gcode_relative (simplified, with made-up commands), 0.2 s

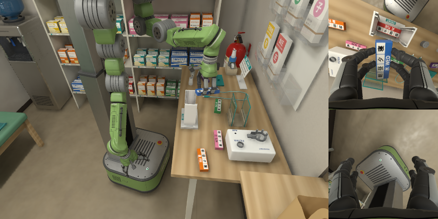R 160 -272 515, 17 23 -96, -58 -76 -29, 126, tips 18 -74 147, 18 74 147, -18 74 147, -18 -74 147. L 470 -41 966, -2 0 -100, -51 86 1, 31, tips 18 24 146, 18 -23 146, -18 -24 146, -18 23 146. Base. Camera 559 -811 1508, -27 70 -66, 94 34 -3

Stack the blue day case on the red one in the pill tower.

T2 G91 G1 X-13.2 Y-5.1 Z0.1 A0.4 B1.5 C16.9 S16.1
